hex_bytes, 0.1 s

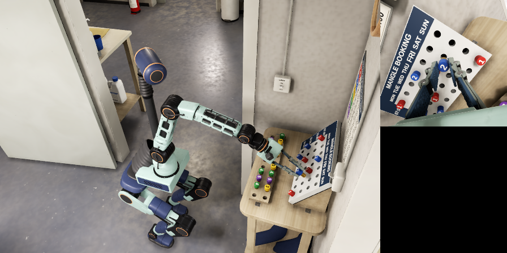R 358 1170 921, 76 57 -32, -64 58 -50, 24. Base. Camera 2115, -7 68 73, 100 10 0

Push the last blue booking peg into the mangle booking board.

80480186E800800800FF4800800800
